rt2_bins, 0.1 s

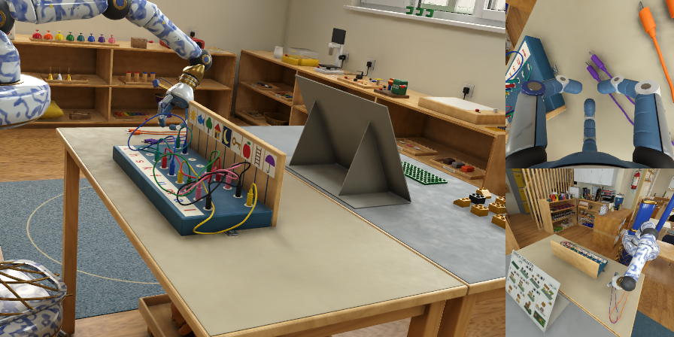R 502 -206 795, -60 -9 -80, 79 11 -60, 26, tips 0 -21 133, 18 11 133, -18 10 132. Base. Camera -654 -1544 1244, 73 61 -30, 66 -74 12

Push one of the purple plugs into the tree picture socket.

0 126 127 126 128 128 121 209 128 128 128 128 128 128 128 128 128 128 128 128
